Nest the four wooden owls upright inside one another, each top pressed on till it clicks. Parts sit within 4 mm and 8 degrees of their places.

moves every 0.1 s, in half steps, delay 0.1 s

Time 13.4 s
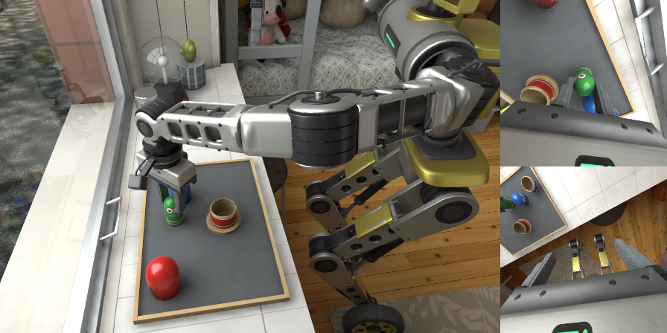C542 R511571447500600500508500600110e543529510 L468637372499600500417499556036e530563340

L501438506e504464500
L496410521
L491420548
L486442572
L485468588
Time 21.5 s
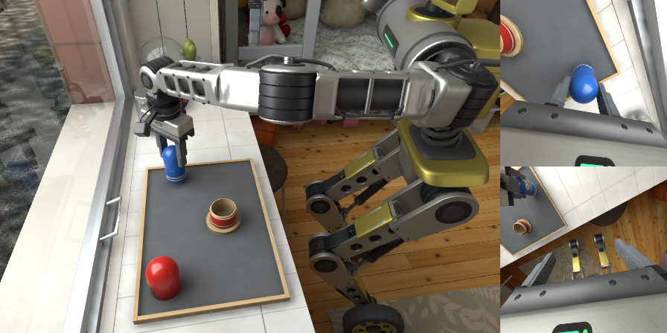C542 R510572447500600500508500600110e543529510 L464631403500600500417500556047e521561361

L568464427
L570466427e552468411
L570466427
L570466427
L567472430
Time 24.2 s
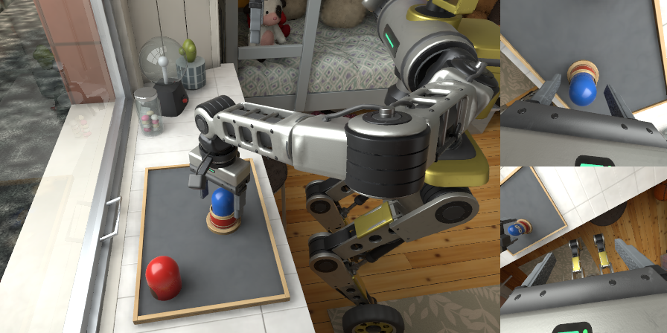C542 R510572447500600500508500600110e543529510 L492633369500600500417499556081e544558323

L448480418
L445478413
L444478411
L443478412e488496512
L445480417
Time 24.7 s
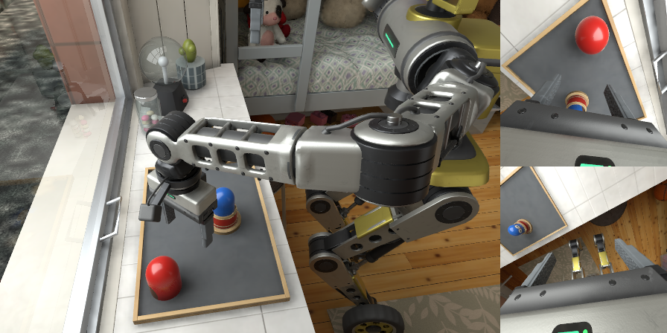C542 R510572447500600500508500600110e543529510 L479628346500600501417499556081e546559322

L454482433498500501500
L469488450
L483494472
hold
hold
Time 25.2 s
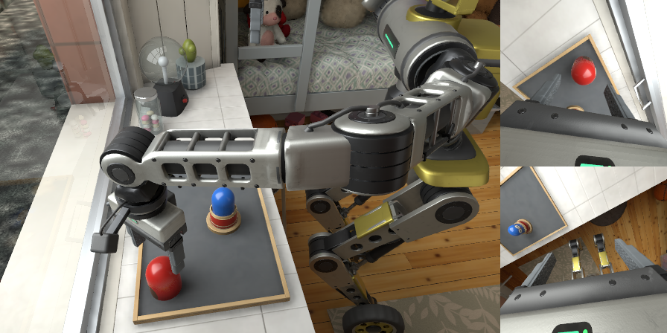C542 R510572447500600500508500600110e543529510 L470624333500600501417500556081e541559326

L500498500
L500502500
L500520500
L500540500
L499556498
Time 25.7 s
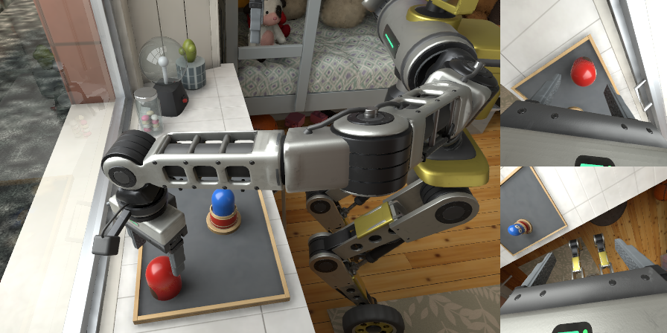C542 R510572447500600500508500600110e543529510 L470627333500600500417500556081e541560326

L500562500
L500556500
L500542500
L500530500
L500522500500500500463
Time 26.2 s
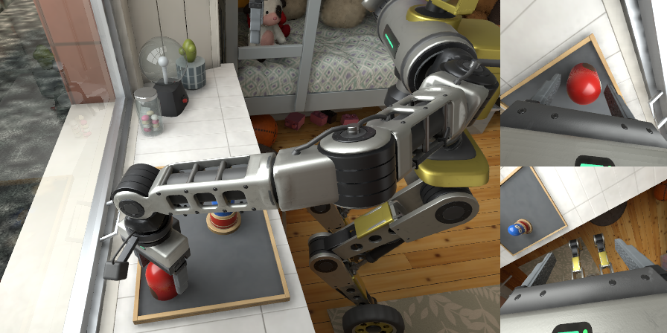C542 R510572447500600500508500600110e543529510 L470641333500600500417500556081e539566327

L500512500
L500504500
hold
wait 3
L502472505
L508442512
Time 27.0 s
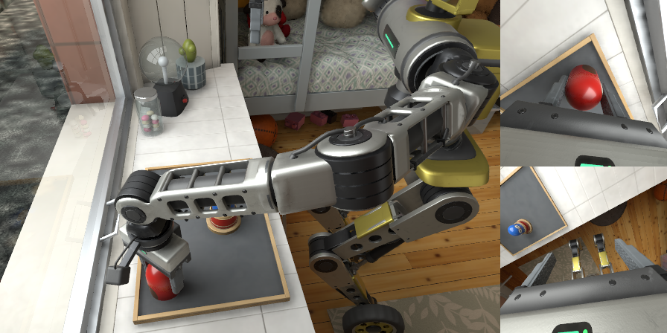C542 R510572447500600500508500600110e543529510 L470643333500600500417500556058e539567327

L519422533e520458482
L535424552e526456480
L545436570e525462482
L554450581499500498500e524472485
L555454587e516472493
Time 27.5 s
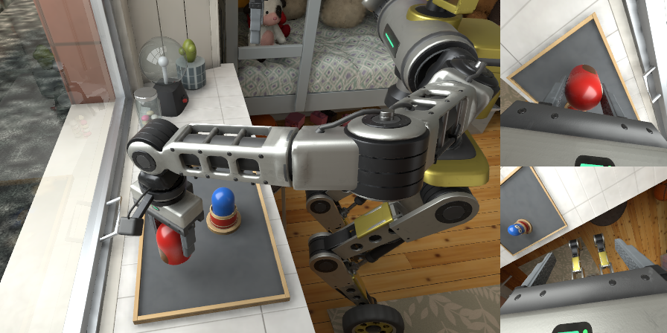C542 R510572447500600500508500600110e543529510 L477626343499600500417500556058e545558322

L555456587
L555458587
L553462584
L542482564
L528504542
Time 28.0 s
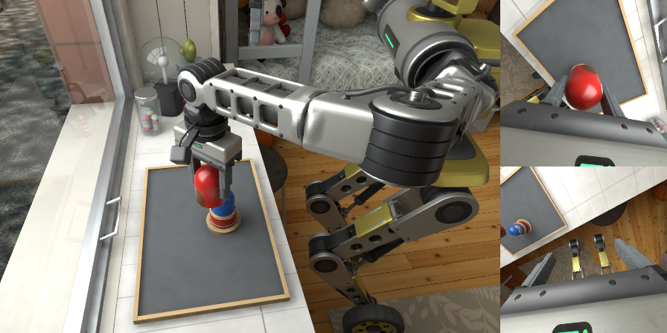C542 R510571447500600500508500600110e543529510 L491614366499600499417500556058e547551322

L512510521
hold
hold
hold
L500522500
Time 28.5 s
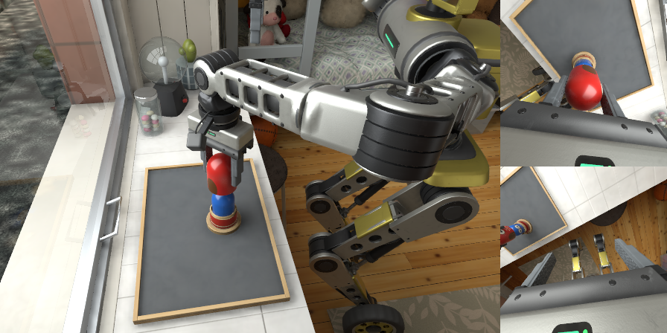C542 R510572447500600500508500600110e543529510 L494615372500600500417500556058e546551323

L500542500
L499554498
L499556498
L500554500e491516504
L500548500e495508502
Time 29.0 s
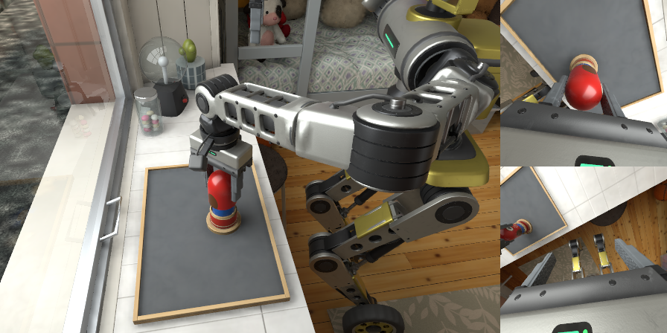C542 R510572447500600500508500600110e543529510 L494627372500600500417500556058e545555323

L500536500
L500530500
L500524500
L500530500502500499500
hold
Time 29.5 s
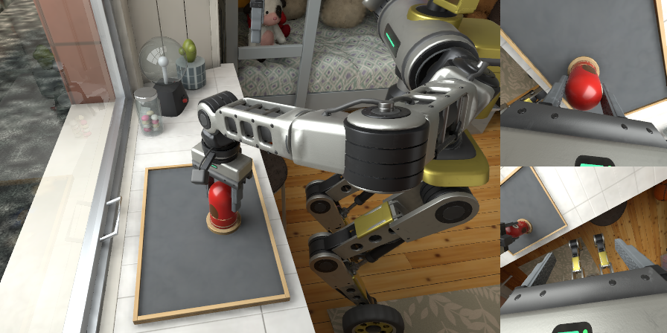C542 R511571447500600500507500600110e543529510 L494633372500600500417500556058e543557324

L500530500
hold
hold
L502518499
L502508499
L502498499
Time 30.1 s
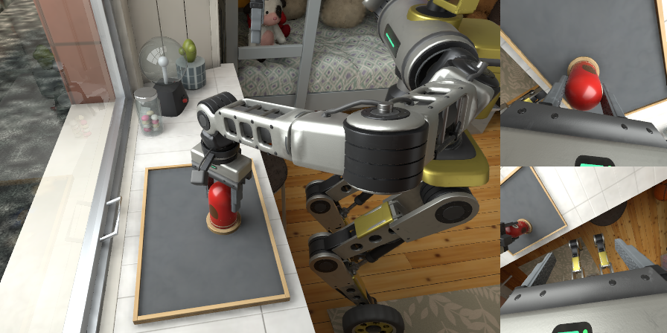C542 R511572447500600500508500600110e543529510 L494633372500600500417500556058e543557324

L500492500
L500490500
hold
hold
hold
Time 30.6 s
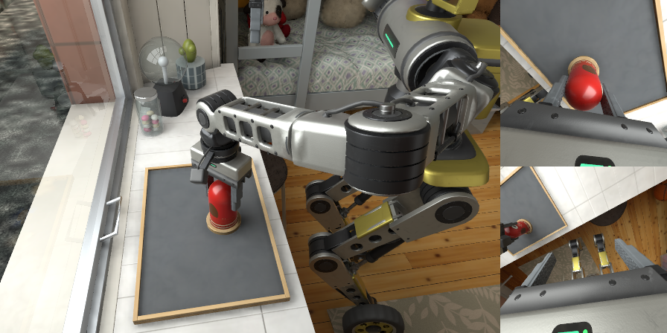C542 R510571447500600500508500600110e543529510 L494632372500600500417500556058e544557323

L500502500
L500506500
L500508500
L500504500500500500540
L500502500500500500540
L500500500500500500537
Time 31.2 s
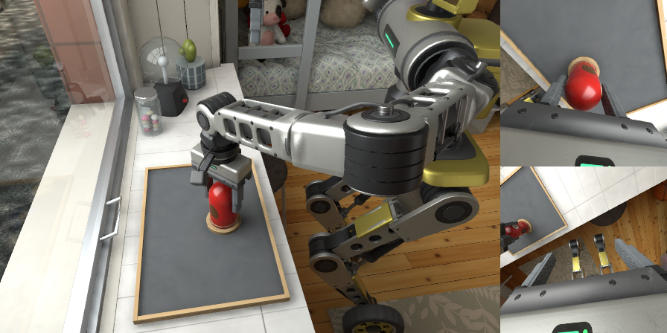C542 R510571447500600500508500600110e543529510 L494633372500600500417500556078e544557323

hold
L501496502
L501478502
L500456500
L500430500
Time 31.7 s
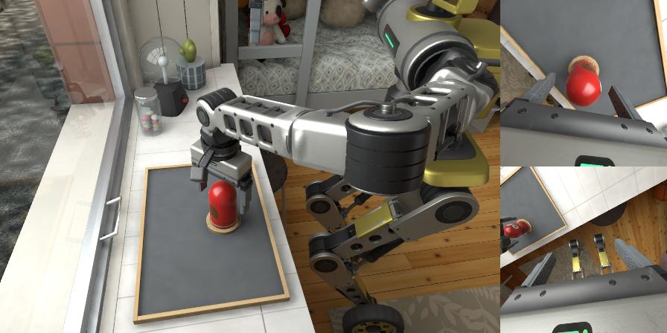C542 R510572447500600500508500600110e543529510 L494631372500600500417500556100e544557323

L503414501e515466495
L516412502
L533418505
L556438508
L571458512
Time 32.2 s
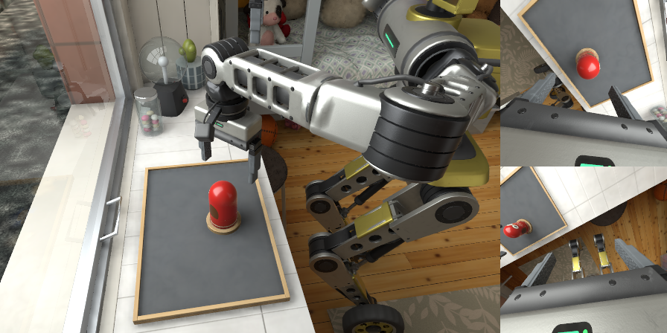C542 R510572447500600500508500600110e543529510 L499608373500600501417500556100e549550321

L564474511
L545486508
L524494505
hold
hold
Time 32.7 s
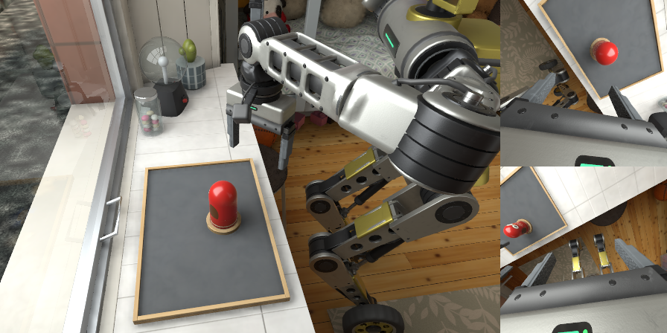C542 R510572447500600500508500600110e543529510 L512603375500600500417500556100e555549317

L500502500
hold
hold
hold
hold
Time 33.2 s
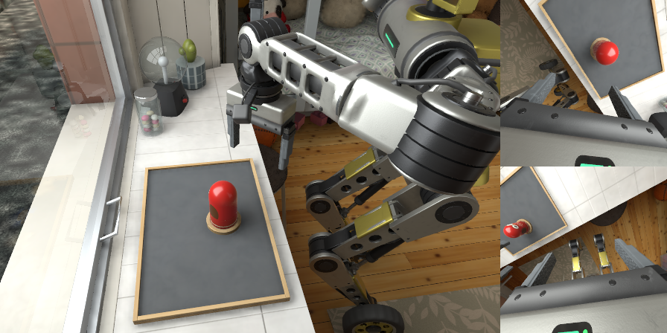C542 R510572447500600500508500600110e543529510 L512603375500600500417500556100e555549317

hold
hold
hold
hold
hold
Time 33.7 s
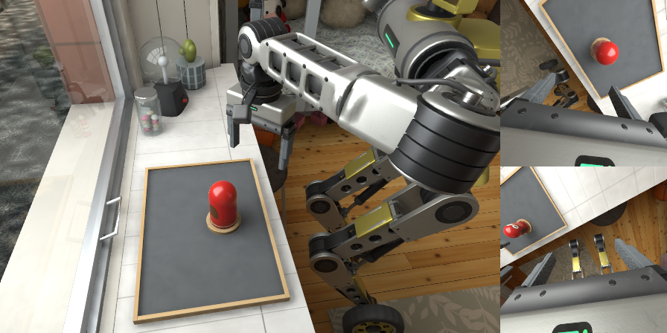C542 R510572447500600500508500600110e543529510 L512603375500600500417500556100e555549317

done
